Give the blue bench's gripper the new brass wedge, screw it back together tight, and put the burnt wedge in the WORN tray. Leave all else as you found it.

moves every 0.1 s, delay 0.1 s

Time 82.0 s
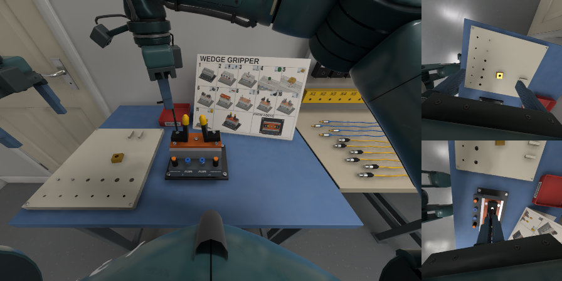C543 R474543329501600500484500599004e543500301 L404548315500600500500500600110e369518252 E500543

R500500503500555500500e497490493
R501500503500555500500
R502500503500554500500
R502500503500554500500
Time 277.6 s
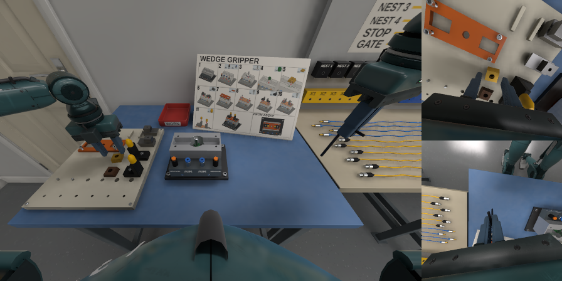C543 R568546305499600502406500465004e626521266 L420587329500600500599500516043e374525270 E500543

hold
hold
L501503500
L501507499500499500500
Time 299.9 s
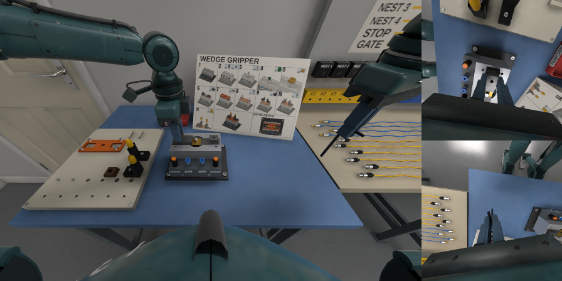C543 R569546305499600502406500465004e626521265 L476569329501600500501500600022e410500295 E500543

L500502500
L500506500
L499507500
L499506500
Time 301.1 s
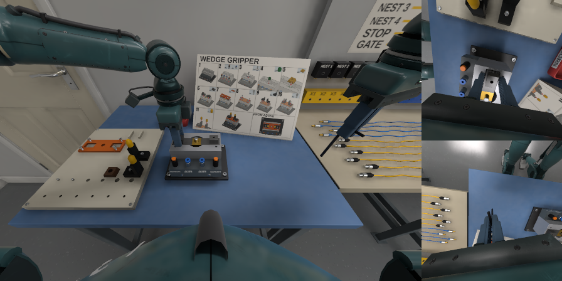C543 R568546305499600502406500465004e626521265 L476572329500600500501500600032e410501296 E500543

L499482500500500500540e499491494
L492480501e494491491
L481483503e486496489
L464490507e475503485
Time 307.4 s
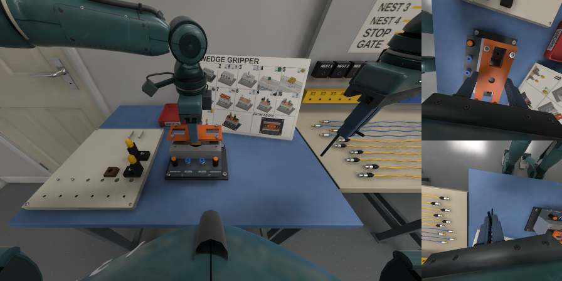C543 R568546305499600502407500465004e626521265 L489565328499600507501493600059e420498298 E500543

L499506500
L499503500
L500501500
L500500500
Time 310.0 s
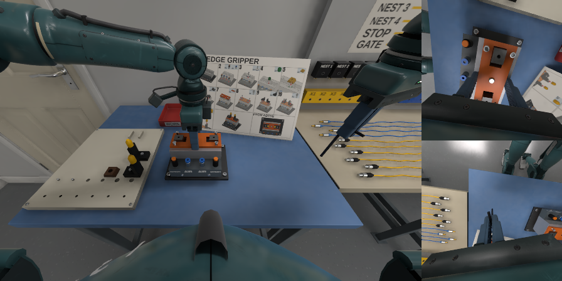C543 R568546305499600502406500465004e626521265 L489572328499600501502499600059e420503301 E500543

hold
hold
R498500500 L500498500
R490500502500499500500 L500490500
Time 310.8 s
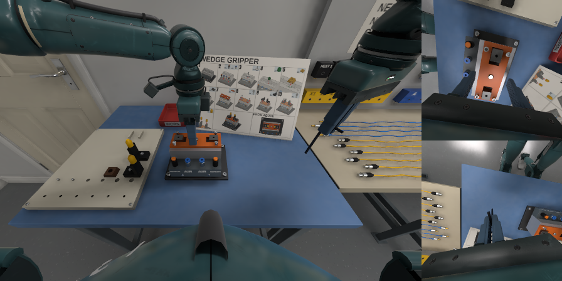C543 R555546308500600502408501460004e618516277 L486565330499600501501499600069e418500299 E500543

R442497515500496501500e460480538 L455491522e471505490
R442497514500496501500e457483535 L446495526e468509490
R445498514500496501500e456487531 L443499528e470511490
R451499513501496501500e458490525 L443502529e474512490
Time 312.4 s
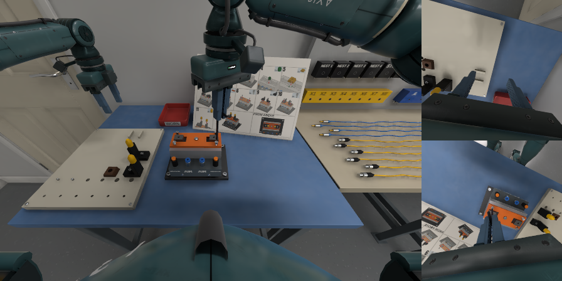C543 R505547321499600502417500444004e577507303 L410566368499600500502500600069e397514294 E500543

L501500501
hold
R500500500500502500500
R499503500501515500500
R498507499501527501500
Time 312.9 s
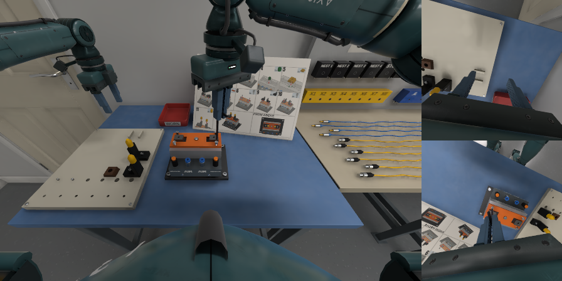C543 R505547321499600502415500447004e577506302 L410566368499600500501500600069e397514294 E500543

R498507499500523501500
R499505500500513500500
R499506500500507500500
R499506500500508500500
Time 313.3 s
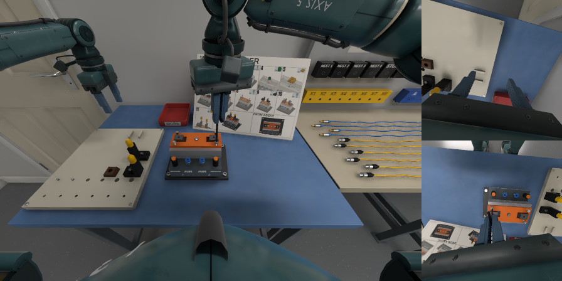C543 R505550321500600503404500473004e577506302 L410566368499600500501500600069e397514294 E500543

R498504500500527500500e498494498
R497503500500548500500e495487495
R497501501500558500500
R497501502500559501500
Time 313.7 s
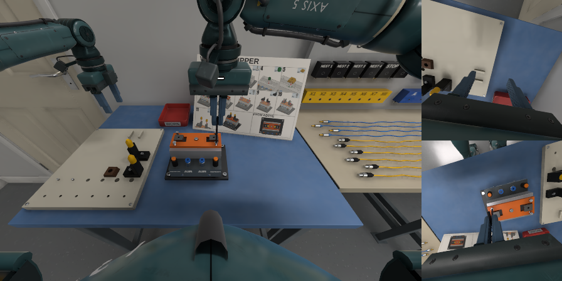C543 R504551321501600503403500524004e575502301 L410566368499600501502499600069e397515294 E500543

R497502503500559501500e493486494 L500500500
R498502503500560500500
R498502503500560500500
R499502504500559500500e493486492
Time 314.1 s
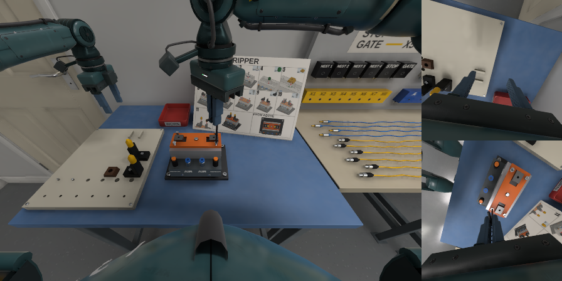C543 R503551322502600501458500591004e572496298 L410566368499600501501499600069e397515294 E500543

R500502504500559500500e494485491
R501502504500560500500e495486491
R501502503500560500500e496487491
R502502503500559500500
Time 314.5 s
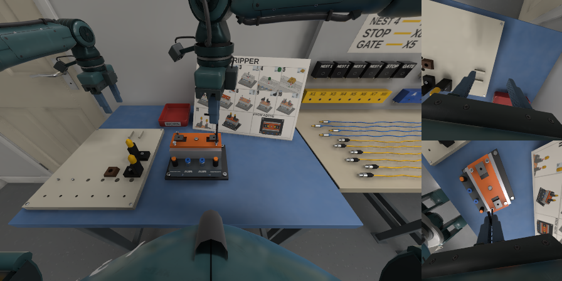C543 R503551324502600498545501590004e570490294 L410566368499600501501499600069e397514294 E500543

R503502503500559500500
R503502502500559500500e495484487
R503502501500559500500
R504502500500560500500
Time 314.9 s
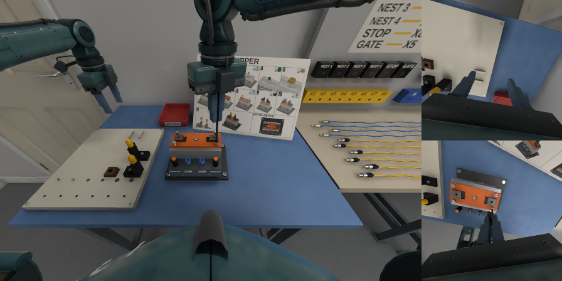C543 R504551325500600497598501522004e568484289 L410566368499600501501500600069e397515294 E500543

R504502500500560500500
R503502499500559500500e490483482
R503502498500559500500
R502502497500559500500
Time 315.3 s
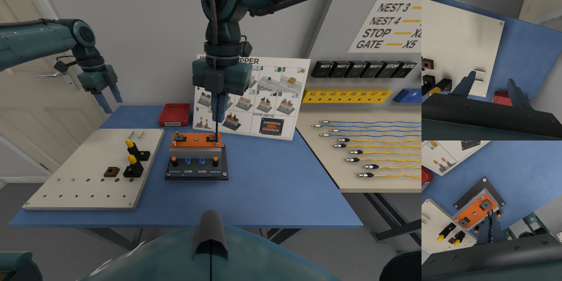C543 R505551324498600498578501437004e565477282 L410566368499600500501500600069e397515294 E500543

R502502497499558500500e490488485
R501502497499557500500
R500502496500558500500
R499501496500554500500
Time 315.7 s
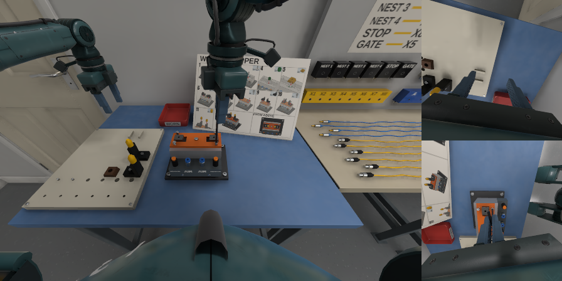C543 R506551323497600500502500400004e560471274 L410566368499600500501500600069e397514294 E500543

R499496499500516500500e499499498
R499491501500471499500e525514522
R500491503500449500500e532522531
R501496504500445500500
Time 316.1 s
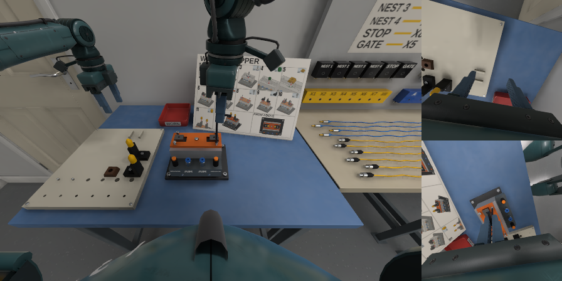C543 R506548323498600500500500400004e566475279 L410566368499600501501500600069e397514294 E500543

R499499504500445500500
R498500503500445500500
R498500503500445499500
R497501501500445499500
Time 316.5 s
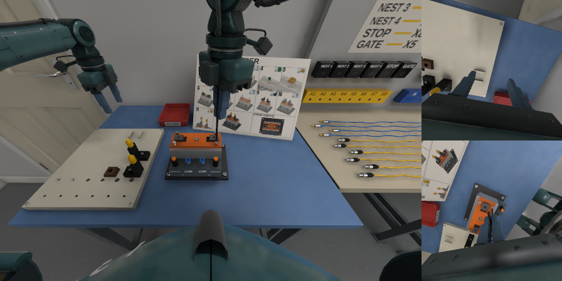C543 R506548324498600498574500433004e570483288 L410566368499600501501500600069e397514294 E500543

R496500501500445500500
R497500501500445500500e502513511
R497500500500445500500
R496500498501445500500
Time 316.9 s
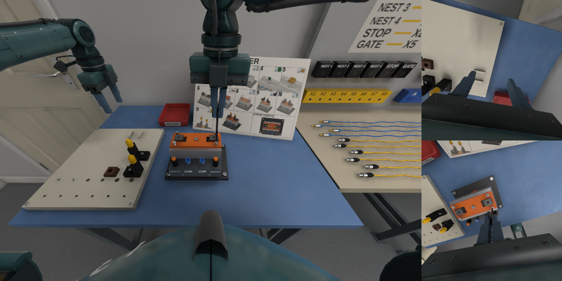C543 R504548325500600497600500509004e571489293 L410566368499600500501500600069e397514294 E500543

R497500498500445500500
R498501498500445500500e499510508
R498501498500445500500e499505504
R498500496500444500500
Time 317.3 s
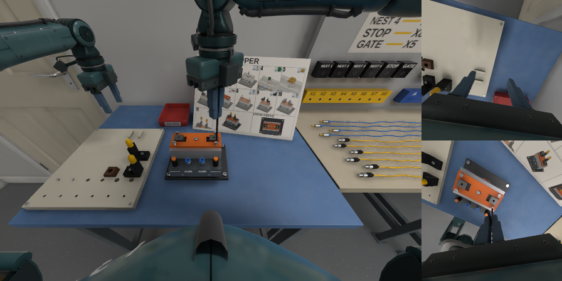C543 R503548324502600498560500580004e571494297 L410566368499600500501500600069e397514294 E500543

R499500496500444500500
R500500497500445500500
R500500497500445499500e503510506
R501500497500445499500
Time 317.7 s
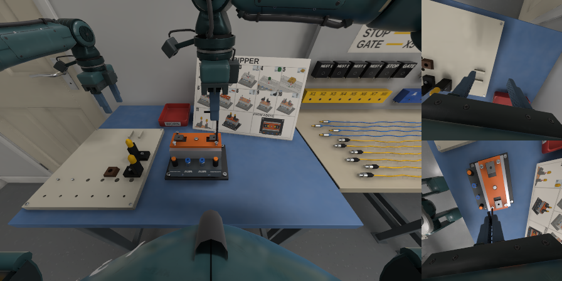C543 R502548322502600500481501598004e572499300 L410566368499600500501500600069e397514294 E500543

R502500497500445500500
R503501497500445500500
R503500498500444500500e505511504
R503500498500444499500
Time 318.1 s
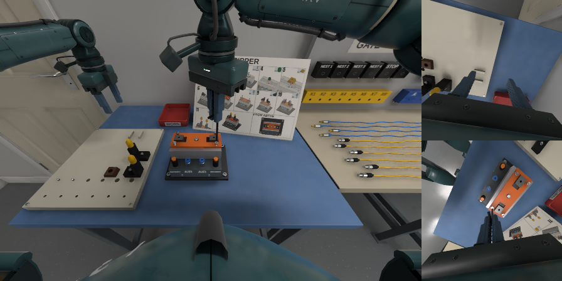C543 R503548321501600502415500552004e575505302 L410566368499600500501500600069e397515294 E500543

R503500500500445500500
R503500500500447500500
R502500500500465500500
R501500500500487499500
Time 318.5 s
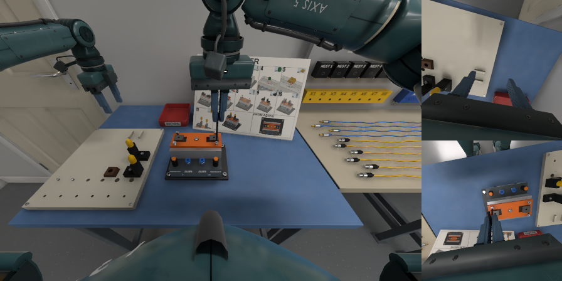C543 R505548321499600502403500476004e576510304 L410566368499600500501500600069e397514294 E500543

hold
hold
R499503499500504500500e501497498
R498506498501508501500
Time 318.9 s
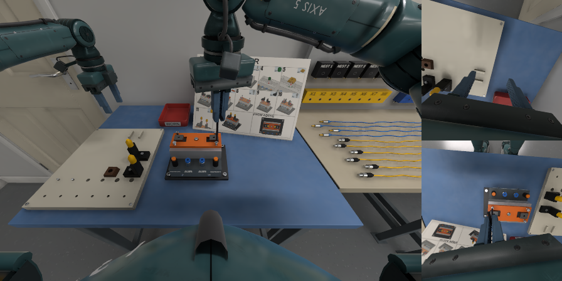C543 R505548321500600502404501473004e576509304 L410566368499600500501500600069e397515294 E500543

R499507499501508501500
R499507500500509500500
R498504500499527500500
R497504501499547500500
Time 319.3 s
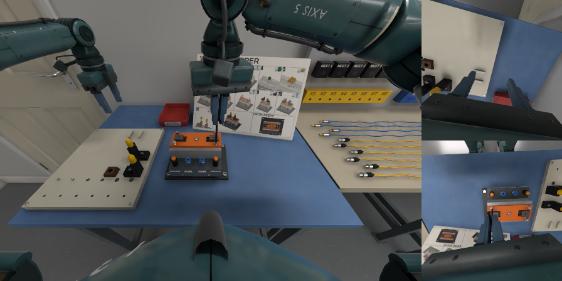C543 R504550321500600503401500489004e576508304 L410566368499600501501499600069e397514294 E500543

R496504501499557500500e494488496
R496504502499559500500e494486495
R497504502500559500500
R498504503500558500500
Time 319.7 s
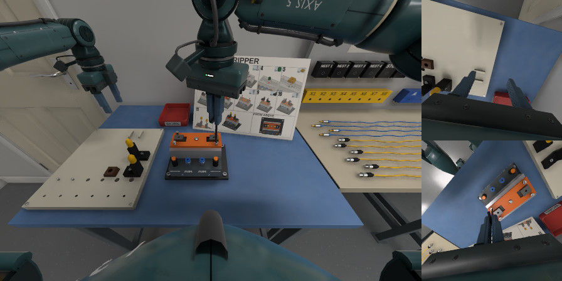C543 R503550321502600502425500566004e573502302 L410566368499600501501499600069e397514294 E500543

R499504503499558501500
R499504504499559501500e496489495
R500504504499559500500e496487493
R500504504499559500500e497488493
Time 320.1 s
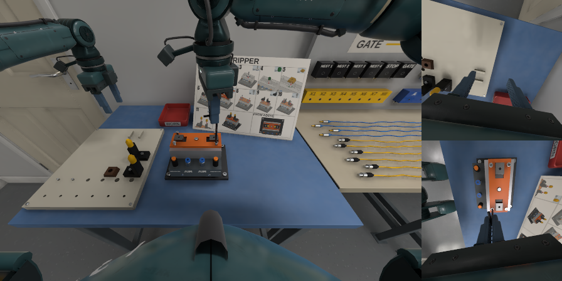C543 R502550323503600500502500600004e571497299 L410566368499600501501499600069e397515294 E500543

R502504503500559500500
R502504503500559500500
R503504502500559500500
R503504502499559501500e500487490
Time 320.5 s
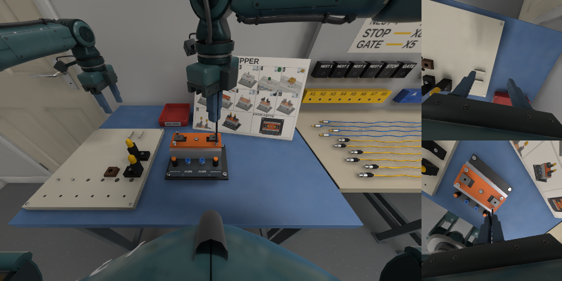C543 R503550325502600498578500562004e571492296 L410566368499600501501499600069e397515294 E500543

R504504501499559501500e500485488
R504504500499559500500
R504502499500558500500
R504501498500558500500
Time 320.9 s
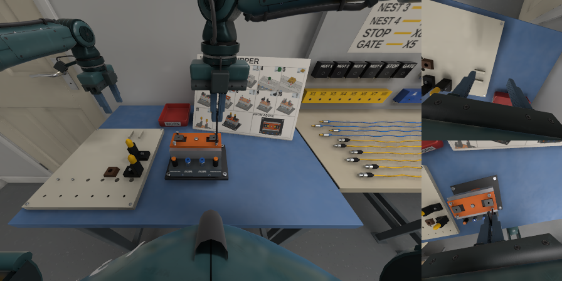C543 R505551325499600497598500479004e571486290 L410566368499600500501500600069e397514294 E500543

R503501498500558500500
R502501497499558500500e491481482
R502501497499558500500
R501501496500558500500
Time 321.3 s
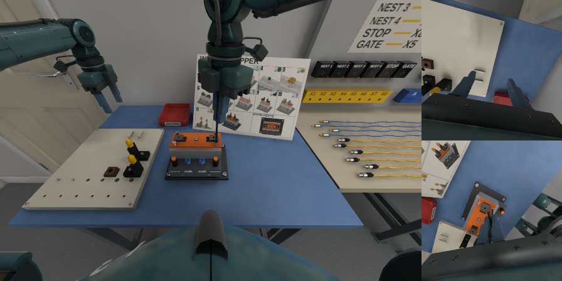C543 R506551324497600499546501411004e568478283 L410566368499600500501500600069e397514294 E500543

R500501496500558500500
R499500496499551500500
R499495499499511500500
R500489502500468500500
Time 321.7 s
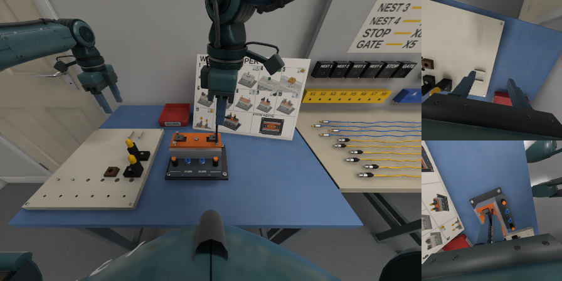C543 R506551322497600501474500404004e564473277 L410566368499600500501500600069e397514294 E500543

R500491504500448500500
R500497504500445500500
R498499504500445500500
R498500503500445500500e506515516
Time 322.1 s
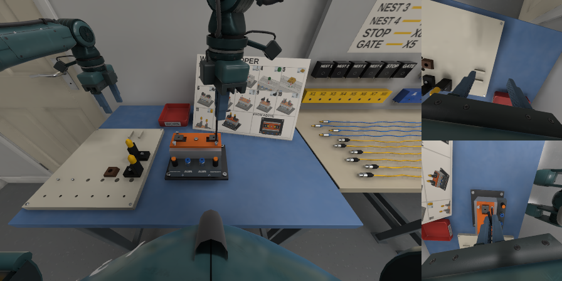C543 R506548324497600499547500412004e570480285 L410566368499600500501500600069e397514294 E500543

R498500503501445500500
R497500502501444500500
R496500501500445499500
R496500500500445499500
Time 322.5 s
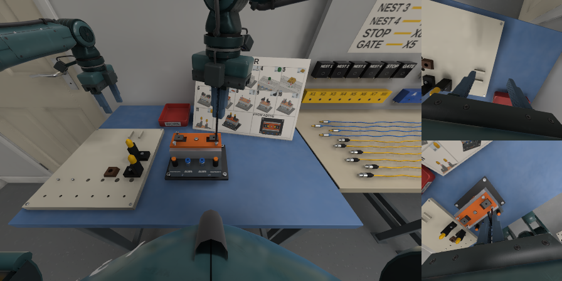C543 R505548325499600497597501476004e571487291 L410566368499600501501499600069e397514294 E500543

R496500499500445500500e500513511
R497500499500445500500e500511509
R497500498501444500500
R497501498500444500500
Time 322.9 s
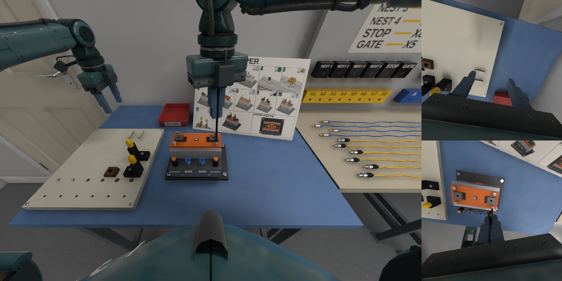C543 R503548324502600497583500555004e571493296 L410566368499600501501499600069e397514294 E500543

R498501497500445500500
R498500497500445500500e501510506
R499500496500445500500
R499500496500445499500
